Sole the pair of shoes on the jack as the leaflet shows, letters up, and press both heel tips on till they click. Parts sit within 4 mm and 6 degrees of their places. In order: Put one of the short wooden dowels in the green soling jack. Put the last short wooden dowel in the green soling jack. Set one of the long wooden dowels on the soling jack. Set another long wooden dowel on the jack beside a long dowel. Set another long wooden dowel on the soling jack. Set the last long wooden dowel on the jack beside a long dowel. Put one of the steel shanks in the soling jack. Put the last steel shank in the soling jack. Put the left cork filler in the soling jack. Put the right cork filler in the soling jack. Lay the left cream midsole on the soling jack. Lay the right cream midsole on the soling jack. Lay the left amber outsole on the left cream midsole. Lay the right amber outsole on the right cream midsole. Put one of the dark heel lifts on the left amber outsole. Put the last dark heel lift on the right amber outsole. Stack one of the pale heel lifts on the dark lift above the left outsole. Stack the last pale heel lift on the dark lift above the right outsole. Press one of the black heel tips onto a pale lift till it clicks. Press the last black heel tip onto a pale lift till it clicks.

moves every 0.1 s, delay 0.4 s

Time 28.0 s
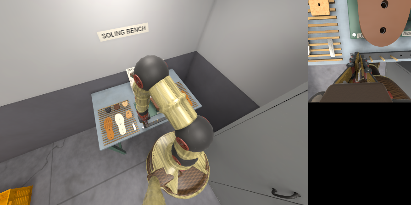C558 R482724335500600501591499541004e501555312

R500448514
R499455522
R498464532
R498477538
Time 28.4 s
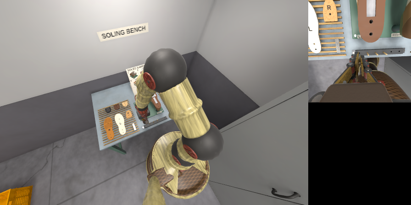C558 R482706336499600502591500541004e510544302

R498491539
R499503530
R500509517
R501508506
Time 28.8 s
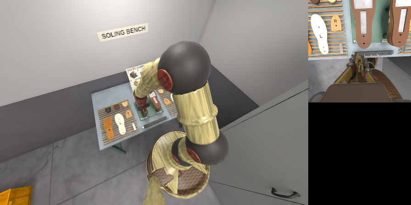C558 R481689347499600501591500541004e518536295

R502504500
hold
hold
hold
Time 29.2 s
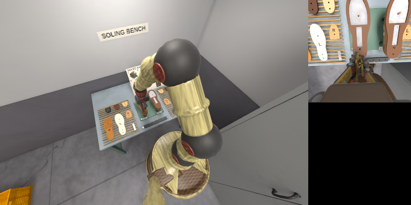C558 R480691357500600500591500541004e516539301

R501502501
R502505501
R502506501
R502505500
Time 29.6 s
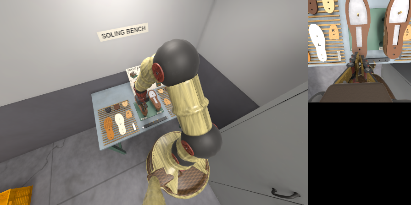C558 R480691357500600501591500541004e516539303

R501506499
R501507499
R501508500
R502507500
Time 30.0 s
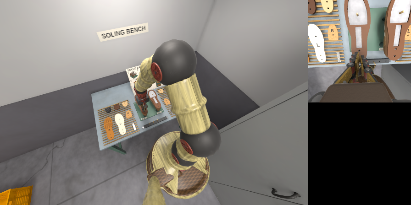C558 R480694358500600501591500541004e515540304

hold
R501501499
R501499499
hold
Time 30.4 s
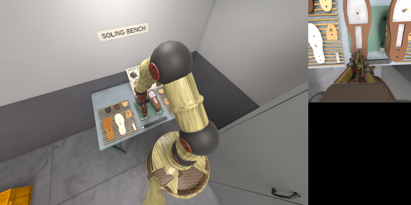C558 R480697358500600501591500541004e513542306

hold
hold
R501499500500500501512
hold
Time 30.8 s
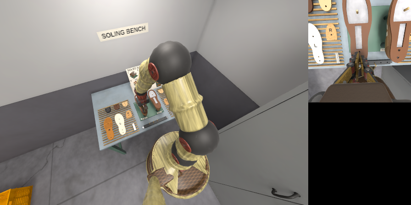C558 R480698358500600501591500541004e513543307

hold
R501499500500500500500
hold
R502499499
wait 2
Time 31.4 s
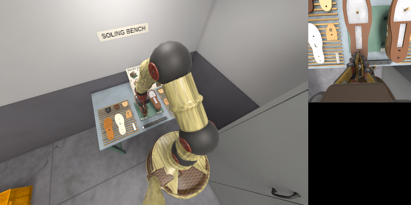C558 R480698358499600501591500541004e513543307

R501494499
R501487500
R502479498
R504473495
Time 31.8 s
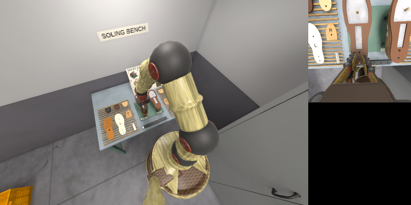C558 R481698358500600501591500541018e513543307

R508477488
R514489477
R519507469
R520523467
